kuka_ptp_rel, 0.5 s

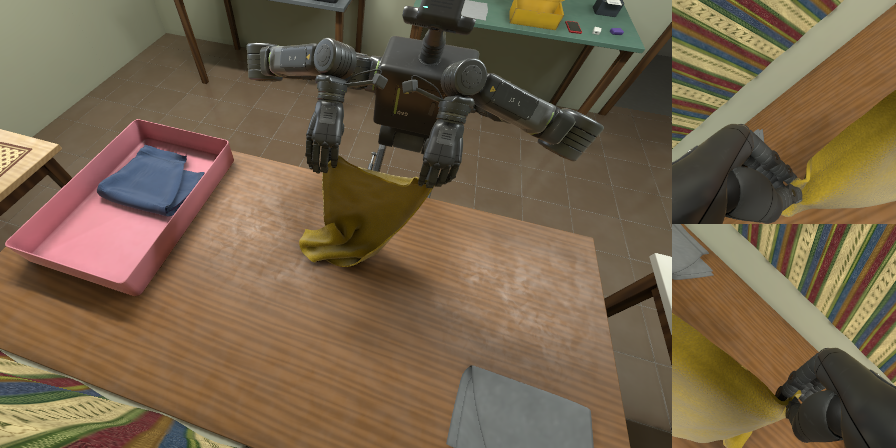R joints 123 43 -79 102 83 -89 51, 524 -155 313, 3 0 -100, 99 15 3, 0, tips 8 60 114, 21 51 125, 3 67 129, -12 80 122, -27 83 109. L joints 120 27 -73 101 76 -101 71, 507 69 312, 3 0 -100, -100 -2 -3, 0, tips 19 -38 125, 21 -53 126, 3 -50 127, -13 -47 121, -28 -49 109. Torso joints 186. Base. Camera 1068 21 870, -55 -16 -82, -31 95 2

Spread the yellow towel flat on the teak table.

R: PTP_REL {A1 6.26, A2 -4.31, A3 1.43, A4 -7.76, A5 2.76, A6 -3.69, A7 -3.30}
L: PTP_REL {A1 5.76, A2 -0.27, A3 2.19, A4 -7.18, A5 2.77, A6 -0.44, A7 -8.93}
